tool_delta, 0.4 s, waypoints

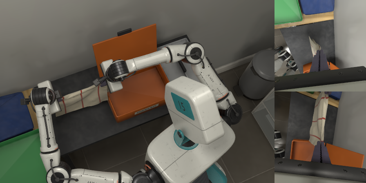R -103 1384 681, -30 93 22, -37 -33 87, 2. L -294 1386 602, 5 93 36, -36 -32 87, 2. Base. Camera 1636, 3 91 42, 100 -4 0

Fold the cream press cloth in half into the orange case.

R406520476498499499502 L405519511498500500498 B500500500
